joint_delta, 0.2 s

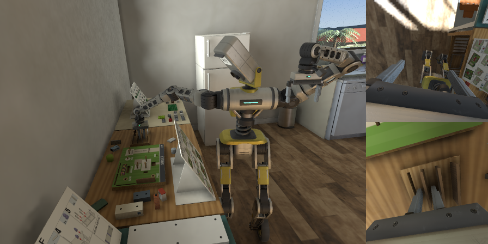R joints 88 135 -125 52 -65 64 -99, -160 -707 822, 0 0 -100, 17 -98 0, 22. L joints 155 46 -110 111 141 -102 63, 289 181 1223, 0 0 -100, 0 -100 0, 110. Torso joints 404. Base. Camera 1264 -259 1540, -92 -9 -39, -7 100 -5

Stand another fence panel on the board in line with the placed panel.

R500500500500500500500478 B500500500
